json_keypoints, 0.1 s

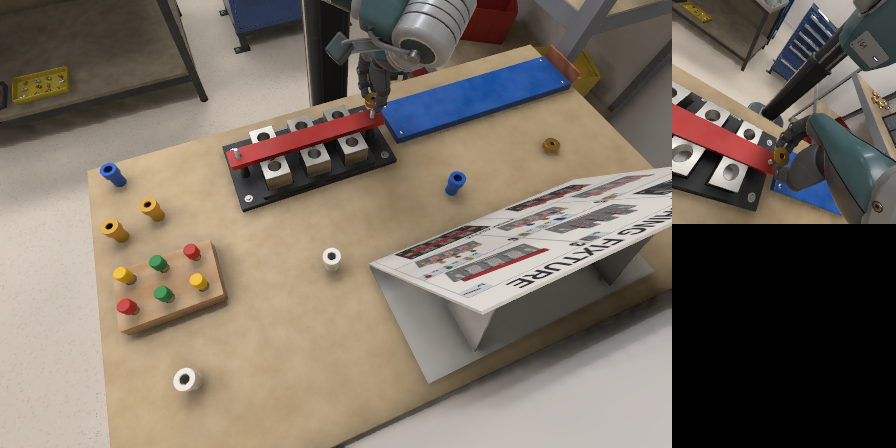R 513 -142 954, 1 1 -100, -99 11 -1, 22, tips 14 30 124, 24 66 125, 5 66 124, -10 42 56, -22 42 51. Base. Camera 920 -376 1386, -43 17 -89, 37 93 0
{"arm": {"points": [511.9, -142.7, 1074.0, 533.4, -144.5, 954.1, 492.0, -139.7, 953.9], "thumb": [14.2, 29.7, 123.9], "index": [24.0, 66.1, 125.0], "middle": [5.5, 66.5, 124.4], "ring": [-9.7, 42.3, 56.1], "little": [-22.0, 42.1, 50.8]}, "base": [0.0, 0.0, 0.000]}

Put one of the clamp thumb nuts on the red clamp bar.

{"arm": {"points": [512.4, -143.0, 1072.4, 526.4, -144.0, 952.5, 499.8, -140.9, 952.4], "thumb": [16.5, 47.7, 118.6], "index": [22.2, 55.8, 122.1], "middle": [5.4, 58.9, 121.7], "ring": [-9.8, 42.1, 56.4], "little": [-21.7, 42.1, 50.7]}, "base": [0.1, -0.2, 0.000]}
